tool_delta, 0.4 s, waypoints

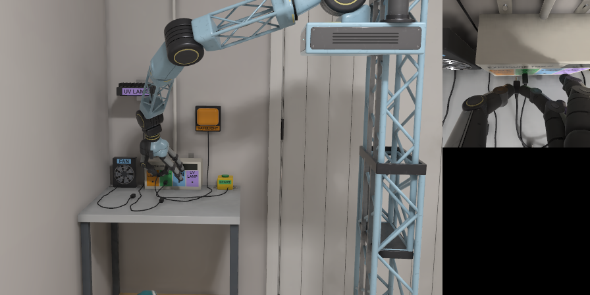R -259 447 2208, 5 87 49, 99 1 -11, 8, tips 0 -16 175, 30 94 177, 0 15 178, -30 98 175. Base. Camera 534, 0 15 99, 100 0 0

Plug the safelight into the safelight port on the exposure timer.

R485472528501501500492t500530484i500500500m500454471r500500500 B500500500
